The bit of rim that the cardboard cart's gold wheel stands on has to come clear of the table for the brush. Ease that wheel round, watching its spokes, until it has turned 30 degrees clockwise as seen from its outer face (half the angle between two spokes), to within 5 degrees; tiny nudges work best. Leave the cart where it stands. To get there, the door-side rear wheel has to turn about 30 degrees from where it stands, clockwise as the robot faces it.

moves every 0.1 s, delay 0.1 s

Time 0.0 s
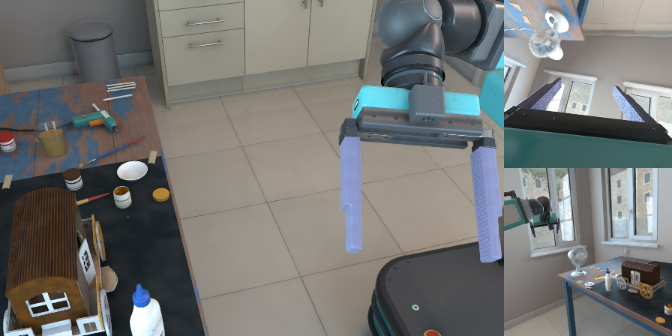C539 R540598338493551414600509498128e564570412

hold
R498501502501499501500
R495504506502498503500
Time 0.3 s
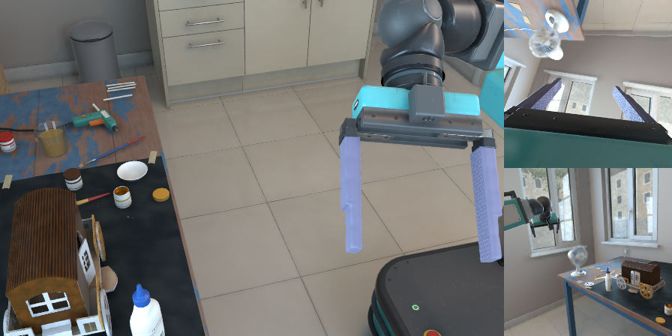C539 R540599338493551414600509498128e564570412

R488509513505495506500
R481515521509492509500
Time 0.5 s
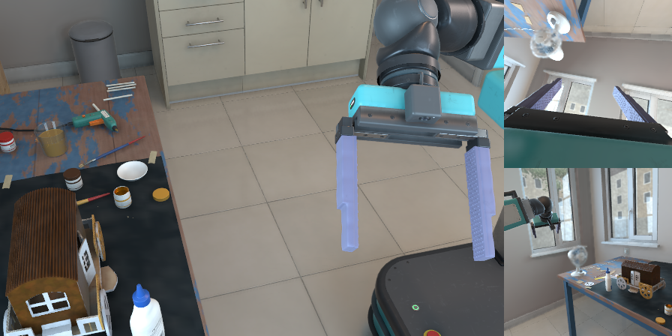C539 R538600340494553415599512500128e563570412

R477519526511490511500
R476520527511489512500
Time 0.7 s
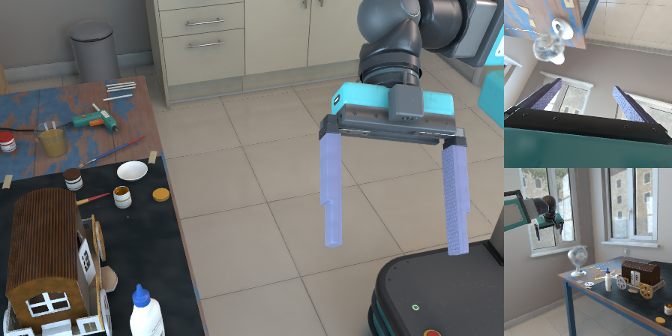C539 R534603345495558419598519508128e559569414

R475520528511489513500
R475520528511490513500
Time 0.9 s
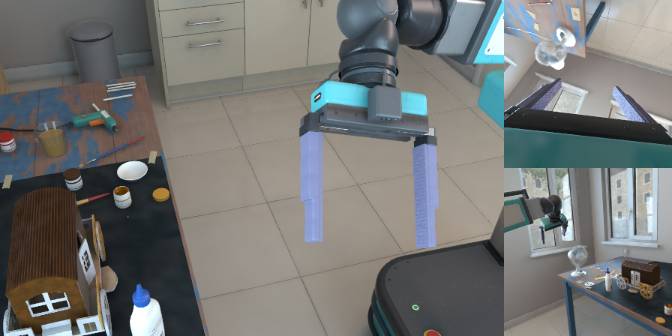C539 R529608351496564423595527518128e554569416

R475520528512490512500
R475520529512490512500
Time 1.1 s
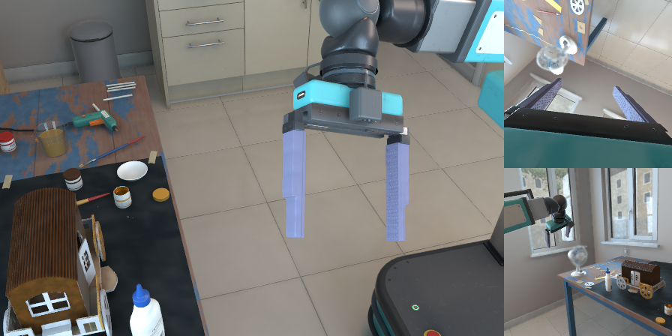C539 R524612357496570429590534528128e549569418

R475520529511490512500
R475520529511490512500
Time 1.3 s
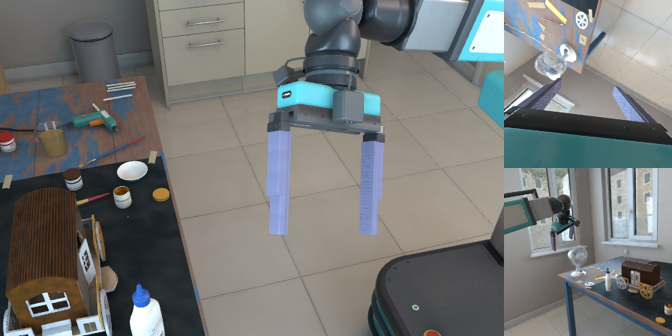C539 R518616364494575435584539538128e545569419

R474520529512490512500
R473520530512490513500
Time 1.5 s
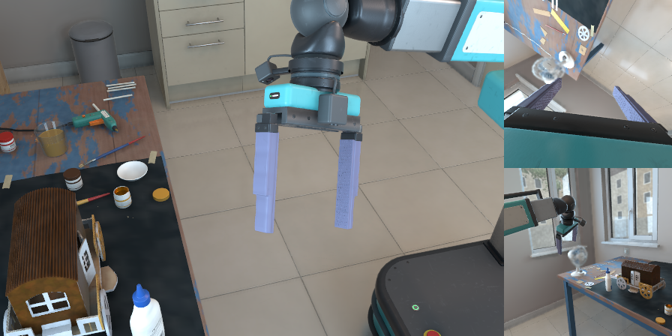C539 R513621370493580440577542547128e541570421

R474520529511490513500
R474520529511490512500
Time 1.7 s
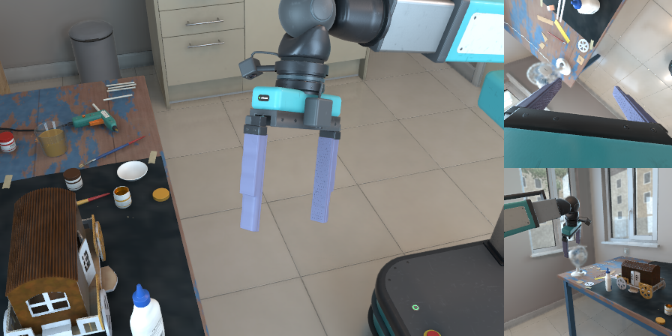C539 R508625377489584447569545557128e538571422

R474520529511490512500
R473520529512490512500
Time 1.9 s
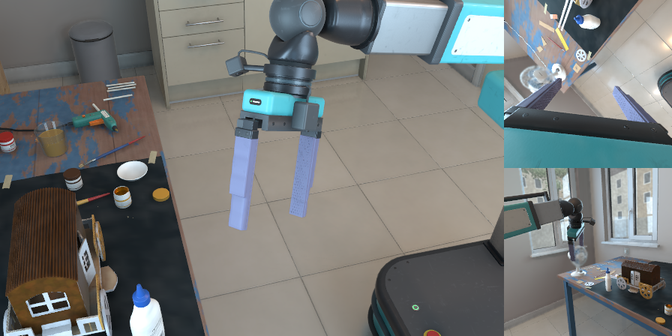C539 R502629383486587453560545565128e535573424

R473520529512490513500
R473520529511490513500
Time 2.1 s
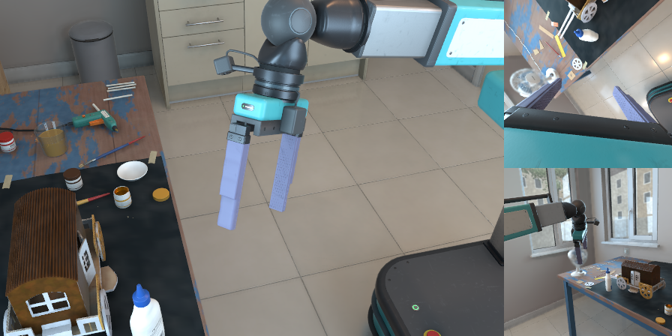C539 R496634389481589459551544574128e533575426

R474519528511490512500
R474518527511490512500
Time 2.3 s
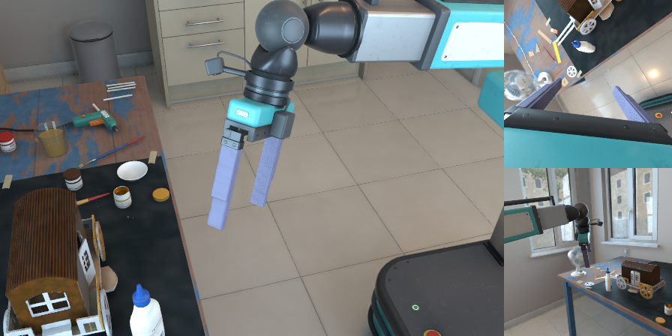C539 R491638396476590465541543581128e531578428

R473519527511490513500
R473519527511490513500
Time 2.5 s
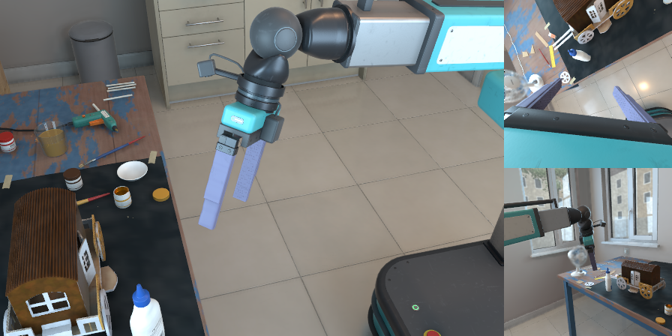C539 R485642401470591470531539587128e530581429

R473519526512490512500
R473518526512490512500
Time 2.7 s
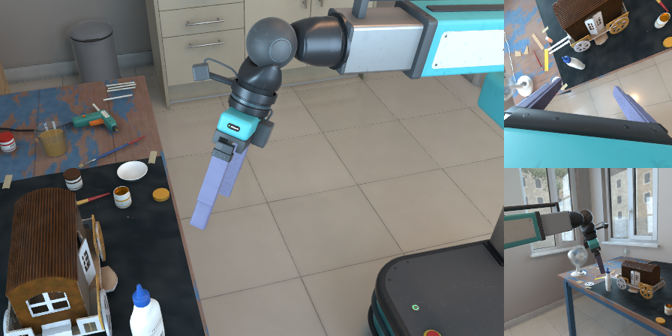C539 R480646407464590475520534592128e529585431

R473518525511490513500
R474518524511490513500
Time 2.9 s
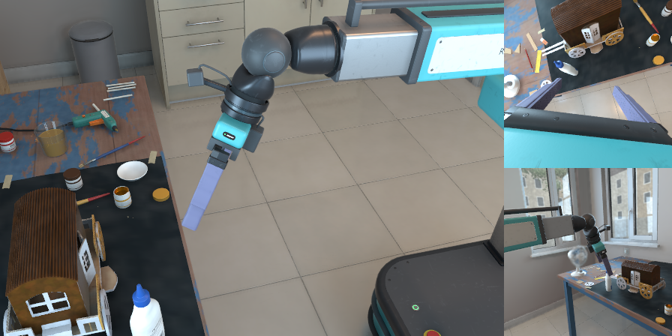C539 R474650413458589480510526596128e527589433

R474518523511490512500
R473517523511490512500
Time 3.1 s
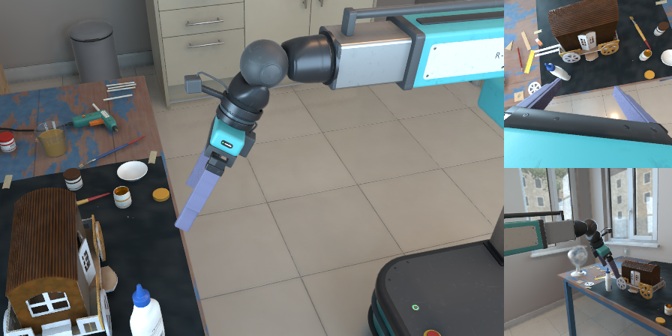C539 R468654418451586484501519598128e527594435

R473517522511490513500
R474516521511490513500
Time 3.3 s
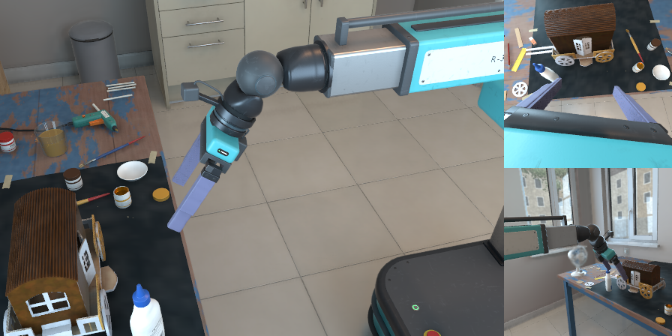C539 R463658423445583487492510599128e525599438

R476515519510490512500
R478514516509492510500
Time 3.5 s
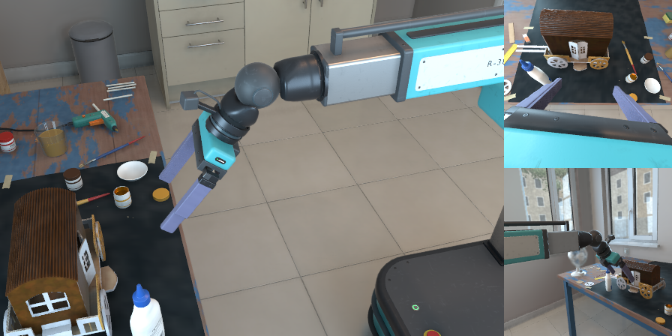C539 R457661428439578489483501599128e524604440

R484510511507494508500
R490507507505496505500
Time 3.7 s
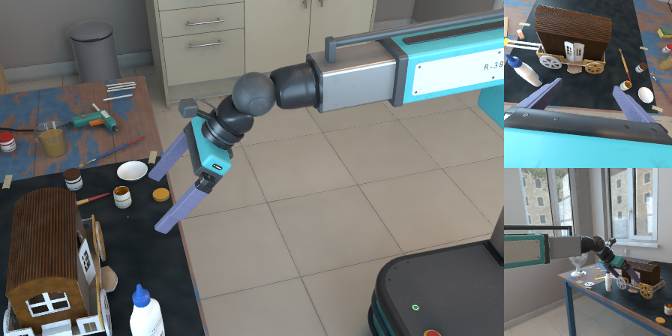C539 R453664431434575490478494597128e523609443

R494503504502498503500
hold
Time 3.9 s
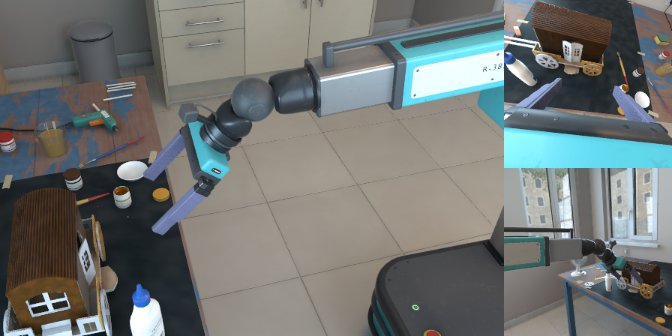C539 R451665432432573490475490596128e523612444

R500500501
hold
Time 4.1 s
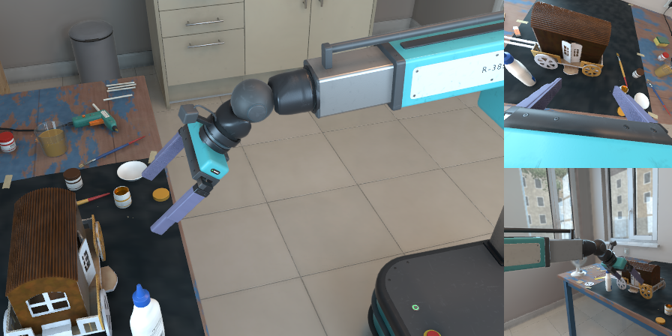C539 R451665432432572490475490596128e523612444

hold
R499501500501500500460
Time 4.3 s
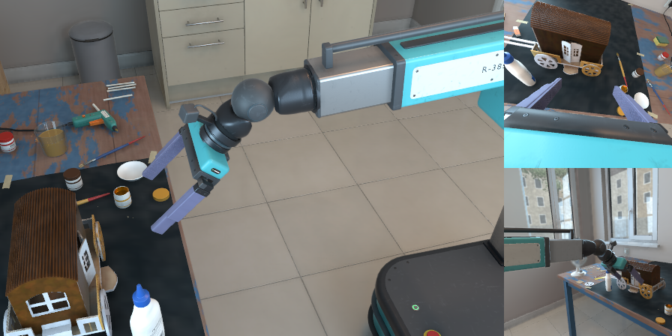C539 R451665432432572490475490596128e523612444

R496503500501500500460
R491507500500500499460
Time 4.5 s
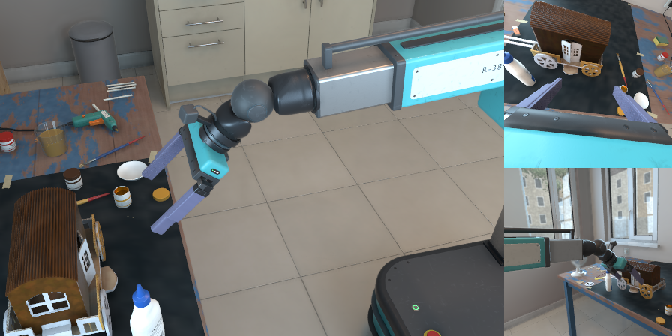C539 R450666432432572491475489596128e523612444

R481514501500500498500
R474521502500500497471
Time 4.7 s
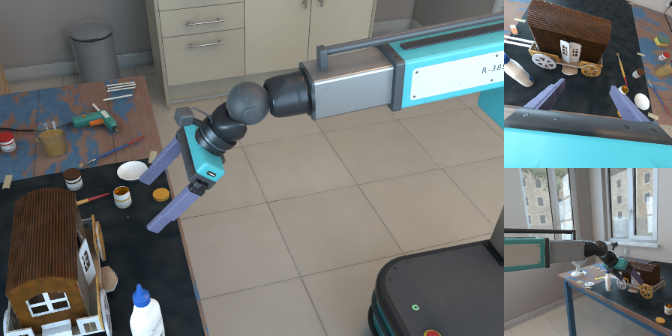C539 R448668433432573491475489596101e521613444

R471525501500500496500
R472526500500500496500
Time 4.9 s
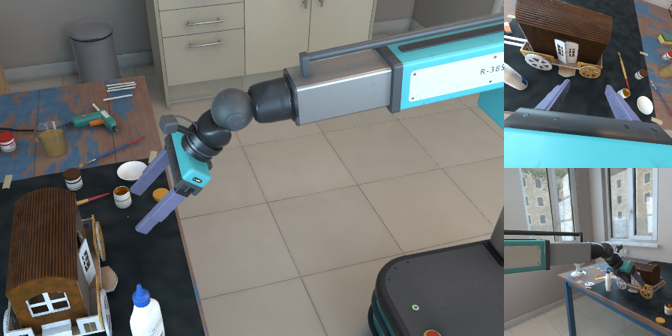C539 R442673433434575491475490596088e514616444

R476524499500500497500
R480521499500500497500
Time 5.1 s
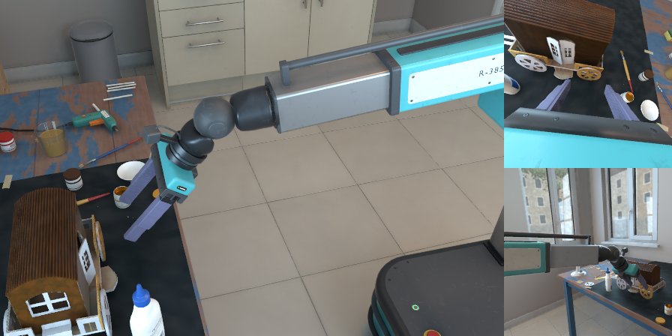C539 R436678433436577491475491596083e506620444

R487515499
R492510500500500499500
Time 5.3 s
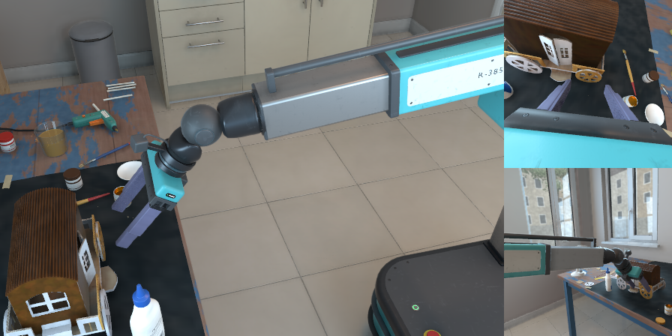C539 R432682433438578491474491596083e501623444

R497505500
hold
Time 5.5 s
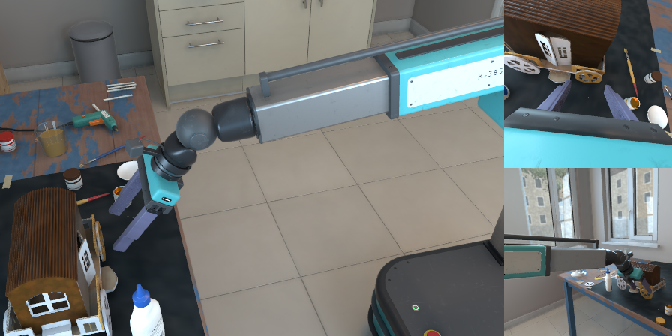C539 R431684433438578491474492596083e498625444

hold
hold
hold
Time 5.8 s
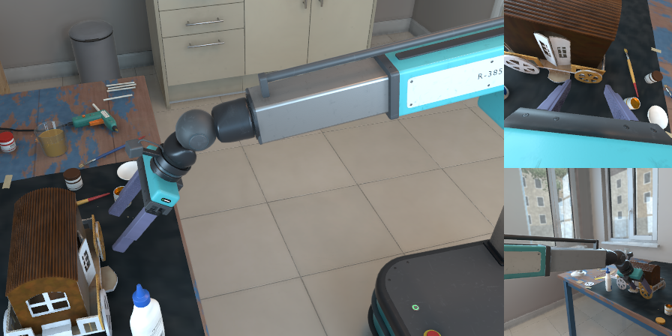C539 R431684433438578491474492596083e498626444

R498501500
R496503499
R493507498
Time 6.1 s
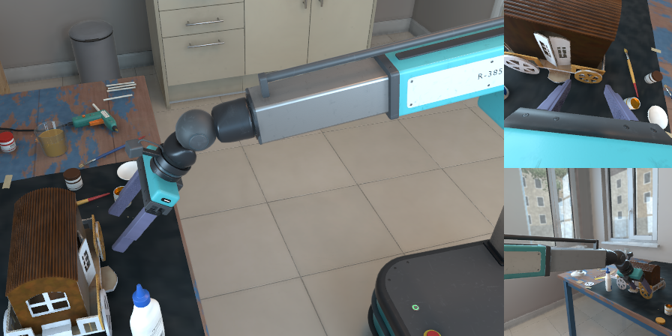C539 R431684433438578491474492596083e498626444

R492509498
R491509498
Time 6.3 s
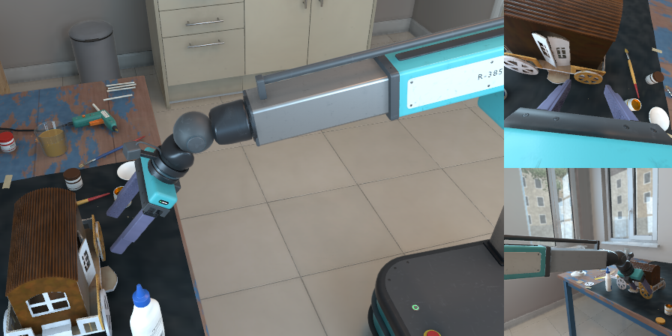C539 R429686433438578491474492596083e497627443

R492509499
R494508499
